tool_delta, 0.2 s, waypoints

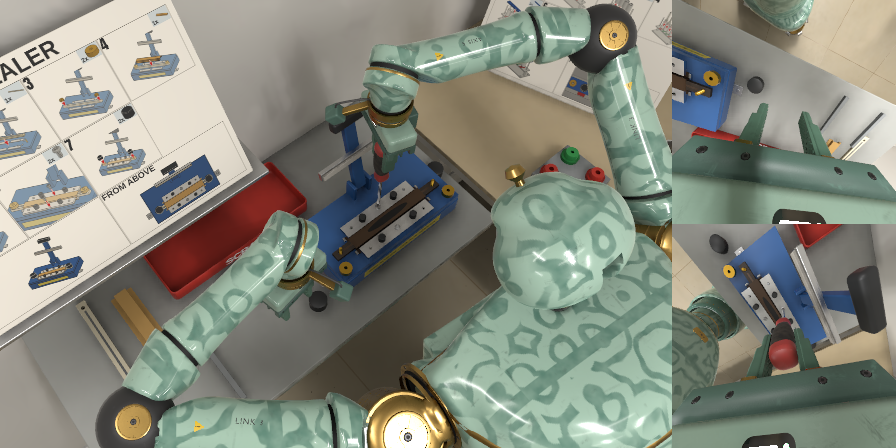R 86 862 613, 0 100 2, -38 -2 93, 29. L -62 953 388, -1 100 0, -64 0 -76, 44. Base. Camera 1096, 1 87 49, 100 -1 0

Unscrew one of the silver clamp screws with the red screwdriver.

R499500502499501437472 L500500500 B500500500
